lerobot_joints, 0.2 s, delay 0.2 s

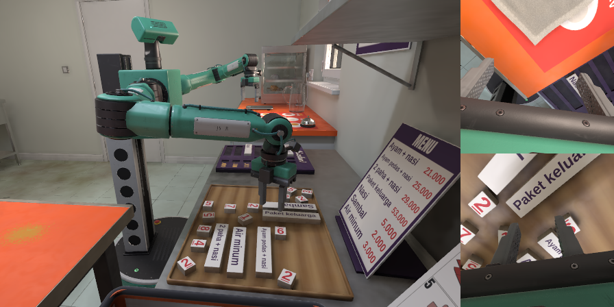R joints 94 85 -100 90 91 -83 -45, 499 -630 72, 0 0 -100, 77 -64 0, 46. L joints 102 51 -84 111 -77 102 -84, 520 240 255, 0 0 -100, 56 -83 0, 110. Torso joints 565. Base. Camera 376 -1247 424, 2 95 -32, 100 -2 -2
{"right_j1.pos": 93.7, "right_j2.pos": 84.6, "right_j3.pos": -100.3, "right_j4.pos": 90.2, "right_j5.pos": 90.5, "right_j6.pos": -83.1, "right_j7.pos": -44.6, "right_grip.pos": 42, "left_j1.pos": 102.4, "left_j2.pos": 51.5, "left_j3.pos": -83.8, "left_j4.pos": 111.3, "left_j5.pos": -76.6, "left_j6.pos": 101.6, "left_j7.pos": -84.3, "left_grip.pos": 100, "t1.pos": 565.1, "forward.pos": 0.0, "left.pos": 0.0, "turn_left.pos": 0.0}

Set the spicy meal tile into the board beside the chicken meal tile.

{"right_j1.pos": 90.9, "right_j2.pos": 87.7, "right_j3.pos": -98.4, "right_j4.pos": 78.5, "right_j5.pos": 91.7, "right_j6.pos": -82.7, "right_j7.pos": -85.6, "right_grip.pos": 42, "left_j1.pos": 102.4, "left_j2.pos": 51.5, "left_j3.pos": -83.8, "left_j4.pos": 111.2, "left_j5.pos": -76.6, "left_j6.pos": 101.6, "left_j7.pos": -84.4, "left_grip.pos": 100, "t1.pos": 565.1, "forward.pos": 0.0, "left.pos": 0.0, "turn_left.pos": 0.0}
